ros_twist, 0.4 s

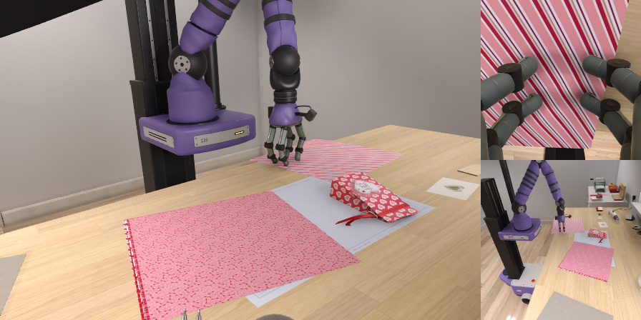R 370 104 775, 0 0 -100, 20 -98 0, 36, tips 19 -26 147, 18 26 146, -18 25 146, -18 -25 146. Camera 1075 -548 1076, -78 55 -30, 59 81 -5

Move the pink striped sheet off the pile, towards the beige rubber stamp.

twist: {linear: {x: 0.118, y: 0.183, z: 0.002}, angular: {x: -0.01, y: 0.01, z: -0.23}}
gripper: {position: 0.037}
thumb: {thumb_x: 0.000, thumb_y: 0.000, thumb_z: 0.000}
index: {index_x: 0.000, index_y: 0.000, index_z: 0.000}
middle: {middle_x: 0.000, middle_y: 0.010, middle_z: -0.002}
ring: {ring_x: 0.000, ring_y: 0.000, ring_z: 0.000}
